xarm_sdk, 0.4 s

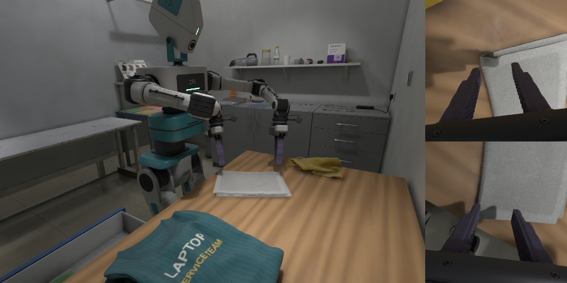R 299 -3 870, 25 -18 -95, 43 -86 27, 50. L 522 126 871, 9 -27 -96, 46 -84 28, 50. Base. Camera 818 -864 1299, -52 79 -31, 84 54 -3
right.set_servo_cartesian([299.0, -3.1, 870.3, 164.0, -8.0, 28.8])
right.set_gripper_position(335)
left.set_servo_cartesian([522.3, 125.7, 871.1, 163.8, 2.7, 27.7])
left.set_gripper_position(332)
base.move(0.0, 0.0, 0.0)

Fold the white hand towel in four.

right.set_servo_cartesian([318.7, -25.2, 902.6, 168.9, -9.1, 18.9])
left.set_servo_cartesian([515.2, 118.4, 902.2, 165.3, 4.6, 37.5])
